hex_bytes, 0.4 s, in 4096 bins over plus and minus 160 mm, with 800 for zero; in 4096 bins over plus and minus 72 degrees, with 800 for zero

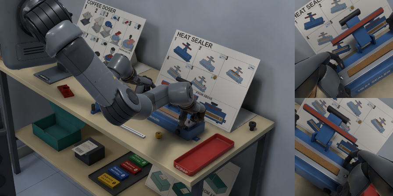R 178 954 1467, -7 100 7, 70 0 72, 33, tips 17 12 110, 27 80 112, 6 44 75, -13 41 67. L 11 953 1624, 8 99 -8, -70 0 -71, 33, tips 17 -13 110, 27 -80 112, 6 -44 75, -13 -40 67. Base. Camera 1001, 1 50 87, 100 -2 0

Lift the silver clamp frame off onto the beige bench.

7F87FB81A800800800B797FE8477D77F57BE7D78008008008008008007FF7FF819800800800B6E8097B57E18028427D9800800800800800800800800800
